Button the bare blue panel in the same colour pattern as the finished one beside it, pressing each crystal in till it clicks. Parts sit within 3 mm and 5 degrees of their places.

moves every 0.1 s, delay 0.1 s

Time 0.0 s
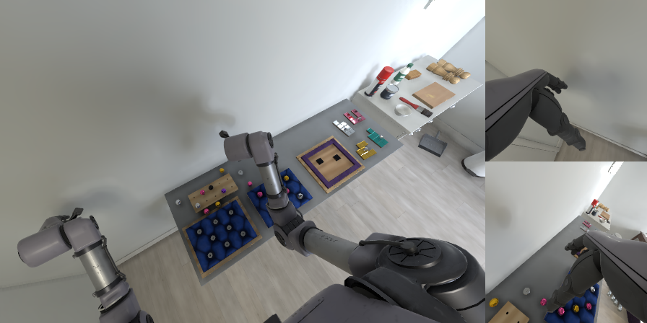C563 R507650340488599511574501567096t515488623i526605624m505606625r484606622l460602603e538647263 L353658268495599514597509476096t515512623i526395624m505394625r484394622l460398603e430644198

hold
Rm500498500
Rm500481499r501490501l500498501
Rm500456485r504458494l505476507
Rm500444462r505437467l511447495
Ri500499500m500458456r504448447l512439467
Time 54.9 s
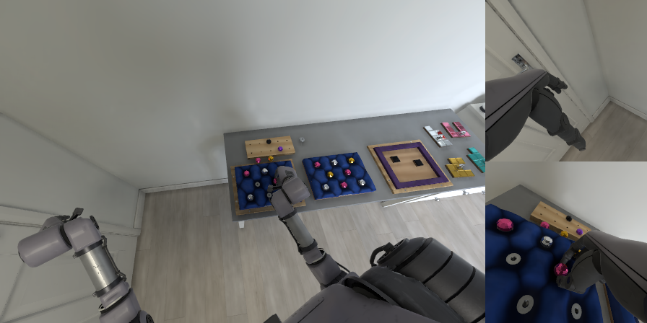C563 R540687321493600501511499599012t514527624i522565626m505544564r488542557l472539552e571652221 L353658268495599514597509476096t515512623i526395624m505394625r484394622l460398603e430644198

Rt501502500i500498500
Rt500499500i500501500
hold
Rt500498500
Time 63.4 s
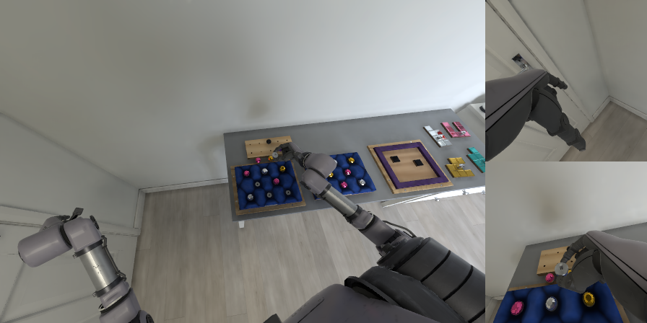C563 R536668343429570507519510598012t515528624i522565626m505545564r488542557l472539552e613637249 L353658268495599514597509476072t515512623i526395625m505456574r489460566l473463560e430644198

R467487472500495503500
R472489477500495503500
R479492483500496503500
R489496491
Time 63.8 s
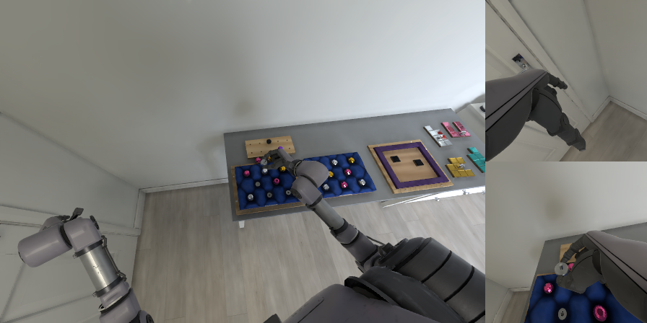C563 R522663332426567502512510599012t515528624i522565626m505545564r488542557l472539552e599646239 L353658268495599514597509476072t515512623i526395625m505456574r489460566l473463560e430644199

R497499497
hold
hold
hold
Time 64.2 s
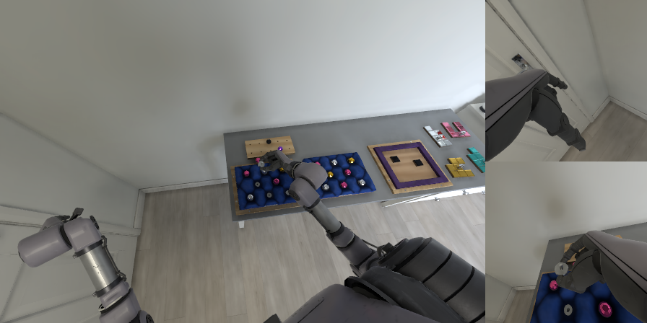C563 R520662330425567501511510599012t515528624i522565626m505545564r488542557l472539552e595647236 L353658268495599514597509476072t515512623i526395625m505456574r489460566l473463560e430644198

Rt502507498
B500498500
B499494500
B498488500
B496482500
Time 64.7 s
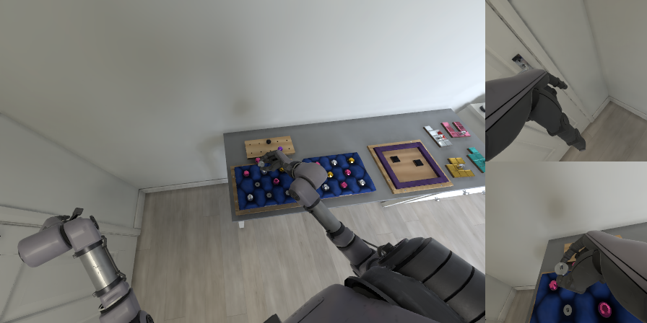C563 R520662330425566501511511599012t515528624i522565626m505545564r488542557l472539552e596647236 L353658268495599514597509476072t515512623i526395625m505456574r489460566l473463560e430644198

B495476500
B494470500
B492464500
B491459499
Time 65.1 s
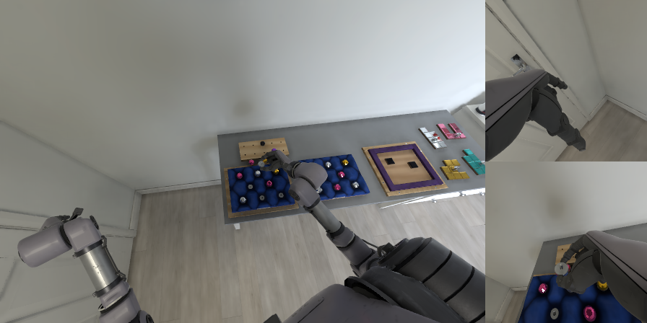C563 R520662330425566501511511599012t515528624i522565626m505545564r488542557l472539552e598647237 L353658268495599514597509476072t515512623i526395625m505456574r489460566l473463560e432644199

B490454499
B490449500
B489445500
B488441500
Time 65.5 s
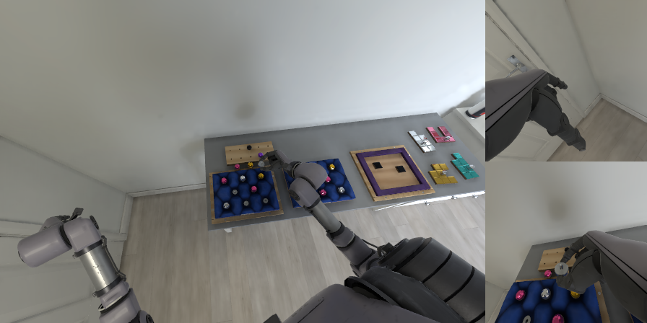C563 R520662330425566501511511599012t515528624i522565626m505545564r488542557l472539552e595647236 L353658268495599514597509476072t515512623i526395625m505456574r489460566l473463560e430644199

B487438500
B486435500
B486432500
B486431500
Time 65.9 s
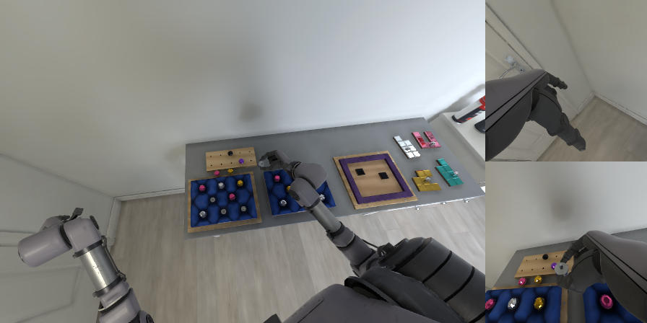C563 R520662330425566501511511599012t515528624i522565626m505545564r488542557l472539552e596647236 L353658268495599514597509476072t515512623i526395625m505456574r489460566l473463560e430644198

B486430500
B485430499
B485429499
B485430500
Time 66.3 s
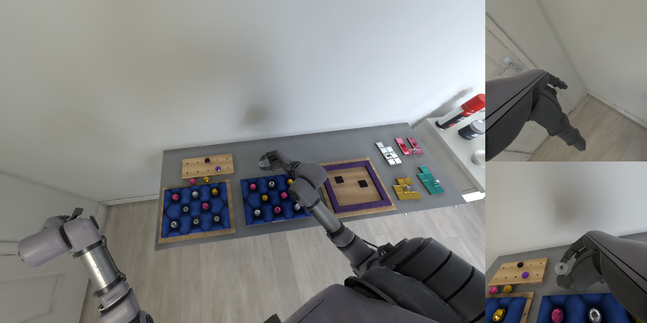C563 R520662330425566501511511599012t515528624i522565626m505545564r488542557l472539552e596647236 L353658268495599514597509476072t515512623i526395625m505456574r489460566l473463560e430644198

B486432500
B486432500
B486434500
B487436500
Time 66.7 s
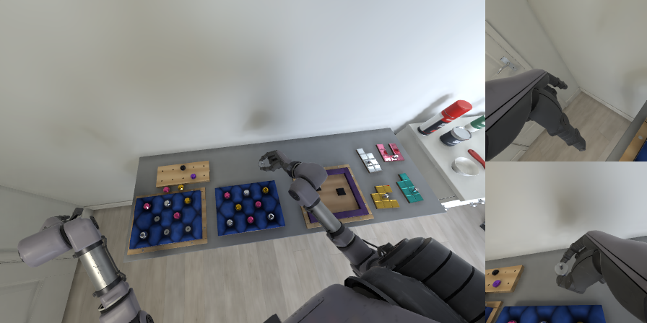C563 R520662330425566501511511599012t515528624i522565626m505545564r488542557l472539552e595647236 L353658268495599514597509476072t515512623i526395625m505456574r489460566l473463560e430644198

B488441500
B488443500
B489447499
B490453499
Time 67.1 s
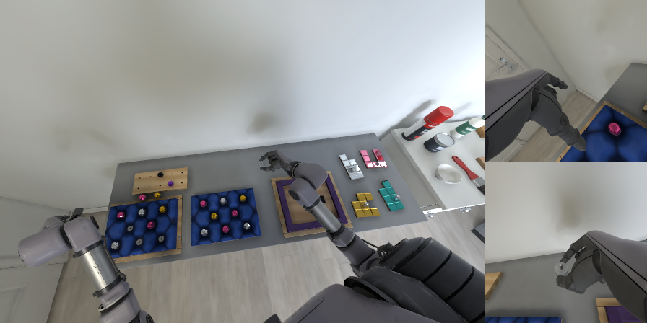C563 R520662330425566501511510599012t515528624i522565626m505545564r488542557l472539552e596647236 L353658268495599514597509476072t515512623i526395625m505456574r489460566l473463560e430644198

B491458500
B492463500
B493467500
B495473500
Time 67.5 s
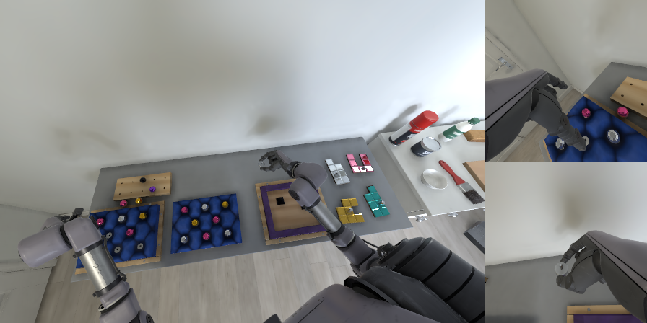C563 R520662330425566501510511599012t515528624i522565626m505545564r488542557l472539552e596647236 L353658268495599514597509476072t515512623i526395625m505456574r489460566l473463560e430644198

B496480500
B497486500
B498492500
hold
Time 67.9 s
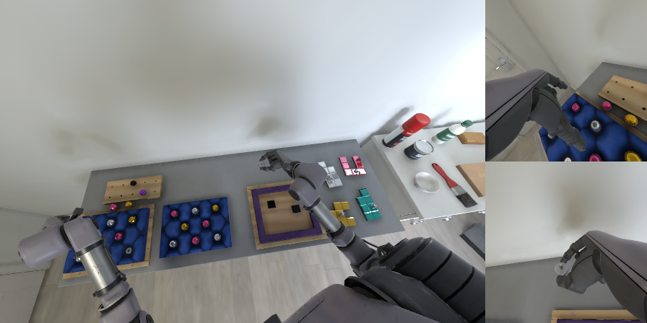C563 R521662330425566501510510599012t515528624i522565626m505545564r488542557l472539552e595647236 L353658268495599514597509476072t515512623i526395625m505456574r489460566l473463560e430644198

hold
hold
hold
hold
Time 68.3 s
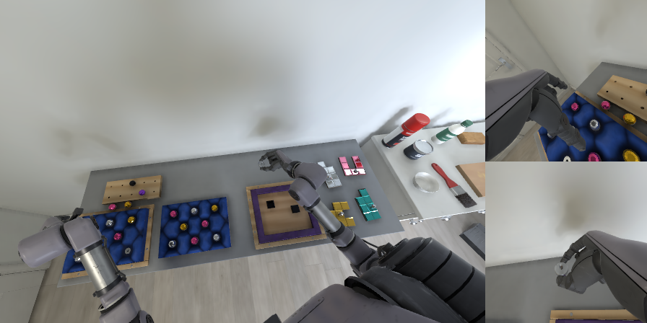C563 R520662330425566501511511599012t515528624i522565626m505545564r488542557l472539552e596647236 L353658268495599514597509476072t515512623i526395625m505456574r489460566l473463560e430644198

R494498496494500503500 L511499502504503498500t500497501i500503501
R487497492487500506500 L523498503509506495500t500495501i500505501
R481497489480500508500 L532498504512508493500
R477496487476500510500 L538497505514510492500t500495500i500505500
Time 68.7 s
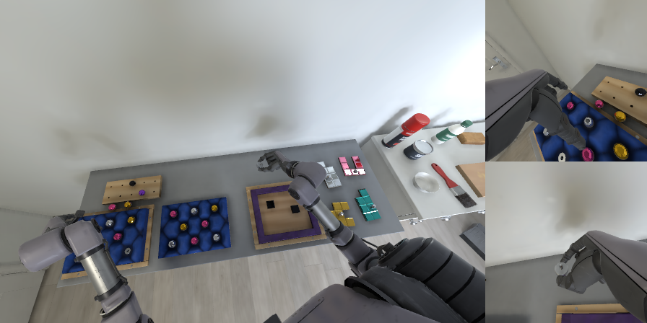C563 R518662328422563495510520597012t515528624i522565626m505545564r488542557l472539552e594648238 L358658269499598520596507473068t515510624i526398625m505456574r489460566l473463560e431645195

R475495486475501511500 L542497506516511491500t500494500i500505500
R476496485474500511500 L544497506517512490500t500494500i500505500
R476497485474500511500 L544497507517512489500t500494500i500505500
R475497485474500512500 L546498508517512489500t500494500i500505500
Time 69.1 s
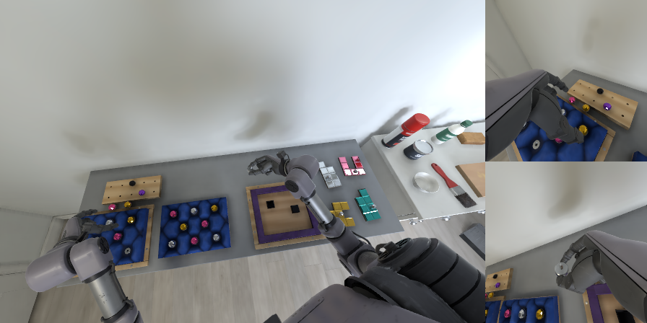C563 R505659320413541473503560580012t515528624i522565626m505545564r488542557l472539552e586650245 L379656273518588543590503457056t515502624i525405626m505456574r489460566l473463560e437649179

R475498485475500512500 L545498507517512490500t500495500i500505500
R475498484474500511500 L546498507518512490500t500495500i500505500
R475498484474500511500 L545498508518512490500t500495500i500505500
R475497484475500511500 L545498508518512489500t500494500i500505500l500500499
